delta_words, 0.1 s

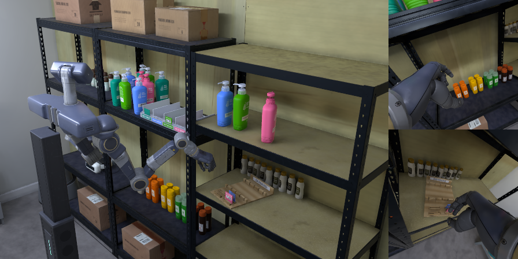R 65 945 1829, 8 97 21, 100 -9 2, 12, tips 15 33 124, 24 60 125, 6 60 125, -10 40 66, -21 39 60. L -582 1067 2341, 55 83 -6, -68 41 -61, 43, tips 15 -7 125, 15 -86 125, 6 -44 74, -10 -40 66, -22 -39 59. Base. Camera 1139, 0 37 93, 100 0 0

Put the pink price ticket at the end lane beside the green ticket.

R right 3 down 2 near 4 tipaway 0 open 1t500500500i500500500m500500500r500500499l499500500 L right 3 up 1 near 3 tipaway 0 close 1t500500500i500500500m500500500r500500500l500500499 B497470500
